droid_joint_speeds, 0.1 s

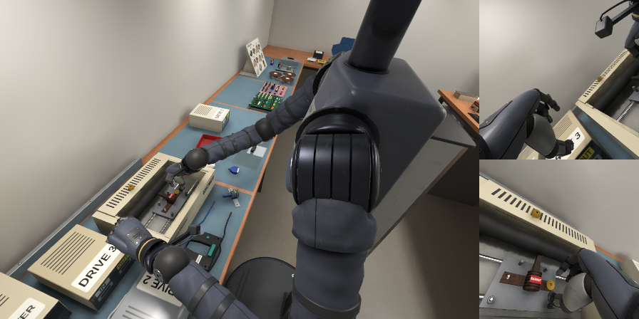R joints 34 12 -66 86 -1 -82 80, 523 -26 86, 0 0 -100, 96 -28 0, 20, tips 15 22 125, 16 71 126, 6 44 74, -10 40 66, -21 39 60. L joints -19 31 -4 116 16 -21 6, 487 262 181, 57 -6 -82, -78 26 -56, 40, tips 15 -9 124, 15 -84 126, 6 -44 74, -10 -40 66, -22 -39 60. Torso joints 864. Base. Camera 130 491 764, 21 -74 -63, -93 -35 10

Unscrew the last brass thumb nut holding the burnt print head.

[-0.03, -0.03, -0.01, -0.12, -0.04, 0.11, 0.03, 0.79, 0.000, 0.000, 0.000, 0.000, 0.000, 0.000, 0.000, 0.000, 0.000, 0.000, 0.000, 0.000, 0.000, 0.000, 0.000, 0.00, 0.00, 0.00, 0.00, 0.00, 0.00, 0.00, 0.59, 0.000, 0.000, 0.000, 0.000, 0.000, 0.000, 0.000, 0.000, 0.000, 0.000, 0.000, 0.000, 0.000, 0.000, 0.000, 0.000, 0.000, 0.000, 0.00]
